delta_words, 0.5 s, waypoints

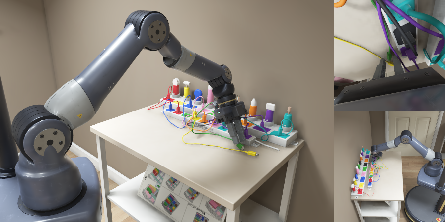R 243 449 860, 29 88 -39, 79 1 61, 23. Base. Camera 481, 0 37 93, 100 0 0

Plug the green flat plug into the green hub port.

R right 1 down 16 B500501500
